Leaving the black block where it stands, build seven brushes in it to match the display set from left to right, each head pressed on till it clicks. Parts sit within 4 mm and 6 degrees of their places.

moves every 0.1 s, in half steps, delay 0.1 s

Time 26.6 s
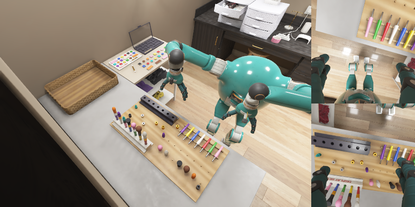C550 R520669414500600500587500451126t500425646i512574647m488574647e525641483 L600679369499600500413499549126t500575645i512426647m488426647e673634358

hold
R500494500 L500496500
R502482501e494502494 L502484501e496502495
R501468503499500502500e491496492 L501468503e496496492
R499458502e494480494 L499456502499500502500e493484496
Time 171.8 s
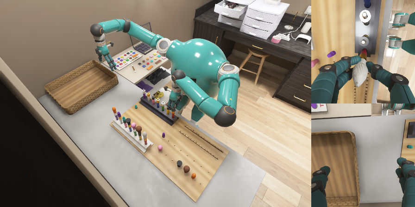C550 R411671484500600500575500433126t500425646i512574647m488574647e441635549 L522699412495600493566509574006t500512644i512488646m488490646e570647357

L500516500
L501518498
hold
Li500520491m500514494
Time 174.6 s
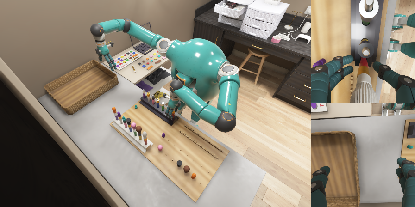C550 R411671484500600500575500433126t500425646i512574647m488574647e441635549 L521712411498600500567501575037t500528646i512473647m488473646e573657356

L501422498
L500398497
L502396486
L506404468
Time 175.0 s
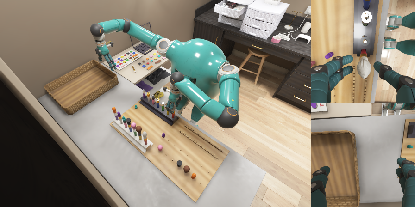C550 R411670484500600500575500433126t500425646i512574647m488574647e441635549 L522695410498600500567501575040t500529646i512472647m488473646e573648356

L510430441
L512460417e563482490
L517494405e570502488
L518522400e566518490
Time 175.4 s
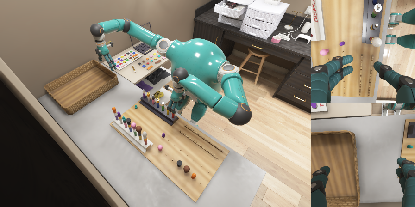C550 R411670484500600500575500433126t500425646i512574647m488574647e441635549 L524682396498600501567501575040t500529646i512472647m488472646e583641355

L517538402498500499500e562524491
L517542405e559520495
L516544406
L516546406
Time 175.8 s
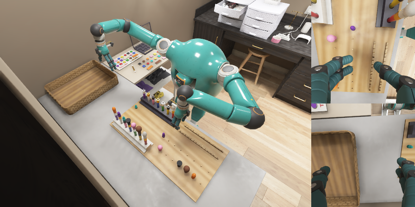C550 R411671484500600500575500433126t500425646i512574647m488574647e441635549 L528690374499600500567500575040t500529646i512472647m488472646e597645353

L517544405
L517544405
L516544406
L514546408
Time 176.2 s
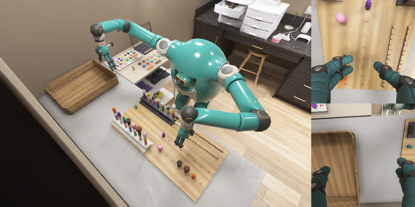C550 R411670484500600500575500433126t500425646i512574647m488574647e441635549 L531699353499600500567500575040t500529646i512472647m488472646e605650352

L516546406
L514544411
L513542428
L509538445
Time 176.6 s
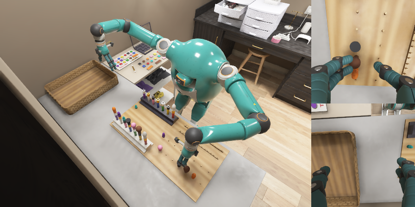C550 R411670484500600500575500433126t500425646i512574647m488574647e441635549 L534709333499600500566500575040t500529646i512472647m488472646e607654352

L506522471
L501506490
hold
hold
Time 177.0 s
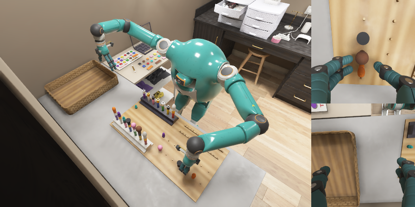C550 R411670484500600500575500433126t500425646i512574647m488574647e441635549 L535713327499600500567501575040t500529646i512472647m488472646e606656352

L500522503
L500546503
L500558503
L500554500t500495500i500504500m500504500
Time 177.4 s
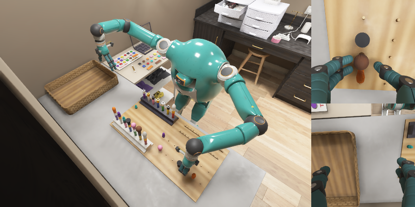C550 R411671484500600500575500433126t500425646i512574647m488574647e441635549 L535720328499600500567501575040t500529646i512472647m488472646e606658352

L500544500i500505500
L500530500t500495500i500505500m500505500
L500516500t500495500i500505500m500504500
L500506500t500495500i500505500m500504500
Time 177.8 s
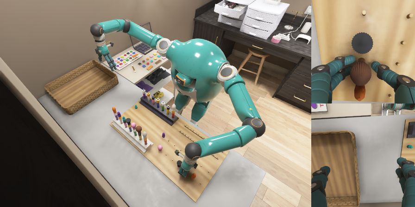C550 R411671484500600500575500433126t500425646i512574647m488574647e441635549 L535728328499600500566501575031t500525646i512476647m488476646e606663352

L500502500t500495500i500505500m500504500
L500502500t500495500i500505500m500504500
Lt500495500i500505500m500504500
Lt500495500i500505500m500504500
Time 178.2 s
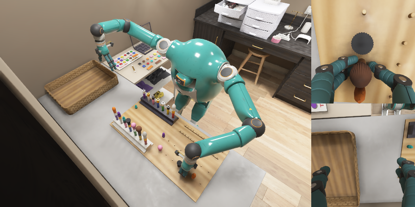C550 R411671484500600500575500433126t500425646i512574647m488574647e441635549 L535729327499600500567501575019t500518646i512483647m488481646e606663352

Lt500495500i500505500m500504500
Lt500495500i500505500m500504500
L500498500t500499500i500501500m500505500
L500488500t500491496i500507497m500506498
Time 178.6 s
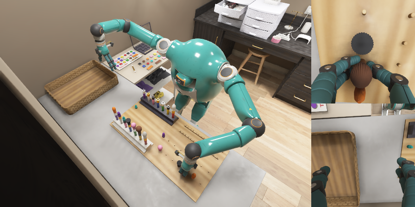C550 R411671484500600500575500433126t500425646i512574647m488574647e441635549 L535729328499600500566501575011t500514646i512487647m488485647e606663352

L500472500t500482491i500514494m500512495e503480500
L499446504500502500500t500478489i500516493m500515493
L496426515t500484492i500512495m500512494
L488420539499504502500m500513494
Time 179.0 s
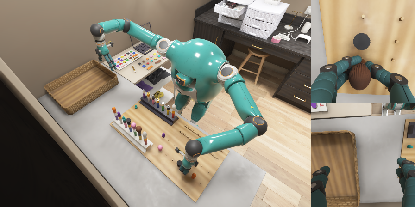C550 R411670484500600500575500433126t500425646i512574647m488574647e441635549 L535720328499600500567501574007t500511645i512489646m488486646e606659352

L485424565499504502500
L481436583499504502500m500513495
L479446591499504502500t500483492i500513494m500515494
L476454595499504502500t500481490i500515493m500517493
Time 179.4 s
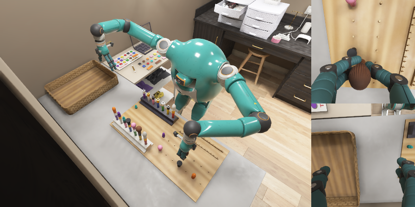C550 R411671484500600500575500433126t500425646i512574647m488574647e441635549 L531704344497600498569503572007t500511645i512489646m488485646e607653352

L476460597502504501500t500479489i500517493m500519492
L476462597502504501500
L476460597499506502500i500516493e462480499
L475460599500506503500e452478502
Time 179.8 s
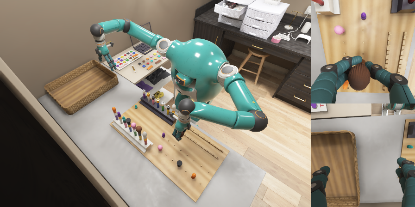C550 R411671484500600500575500433126t500425646i512574647m488574647e441635549 L526695365496600497572505570006t500511645i512490646m488485646e602650352

L475462599500504503500e449480502
L476462597500504503500
L478462599500504500500
L476462597500504500500
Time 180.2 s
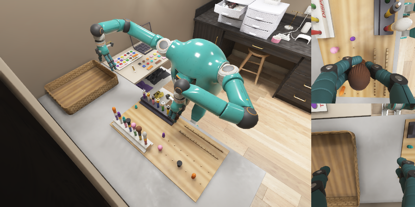C550 R411671484500600500575500433126t500425646i512574647m488574647e441635549 L521687387494600497574507567006t500511645i512490646m488485646e591645353

L475468599500504503500
L475480602500504503500
L477498600499506502500
L482532578e433504525
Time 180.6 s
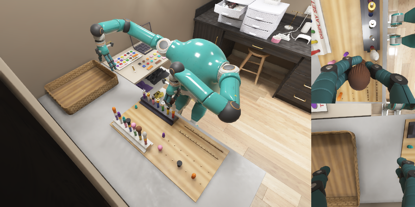C550 R411671484500600500575500433126t500425646i512574647m488574647e441635549 L516681410493600496576508564006t500511645i512490646m488485646e573640357

L488564552500504503500e457526514
L495570525e479538503
L499556507502502501500e495534496
L500530500e503516497
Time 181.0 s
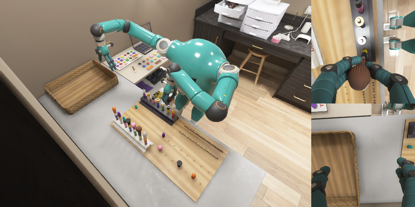C550 R411671484500600500575500433126t500425646i512574647m488574647e441635549 L514693419492600496578509562006t500511645i512490646m488485646e561644361

hold
hold
hold
L502500501495500493500
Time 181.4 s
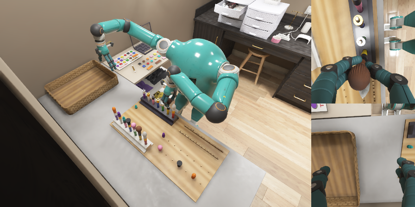C550 R411671484500600500575500433126t500425646i512574647m488574647e441635549 L514696419491600496578509562006t500511645i512490646m488485646e562646361

L500500503490500487500
L499502502491500490500
L502504501
L500506500
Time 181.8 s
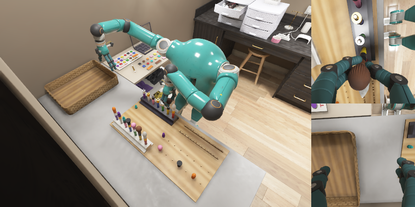C550 R411671484500600500575500433126t500425646i512574647m488574647e441635549 L514696420498600491578507562006t500511645i512490646m488485646e557645363

L500508500
L500508500
L500508500
L500506500i500515493m500520491
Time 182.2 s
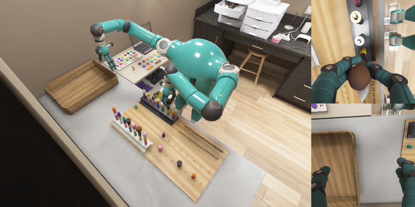C550 R411671484500600500575500433126t500425646i512574647m488574647e441635549 L514698420498600491578507562006t500511645i512490646m488485646e557645363

hold
hold
L500506500
L498510499502500501500
L500512500
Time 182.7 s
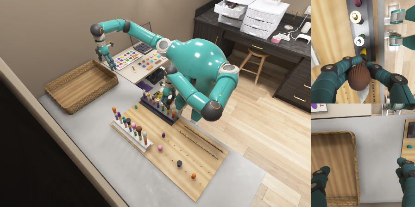C550 R411671484500600500575500433126t500425646i512574647m488574647e441635549 L514698420498600490578508562006t500511645i512490646m488486646e557646363

L501512498
L501514498
L501516498
hold
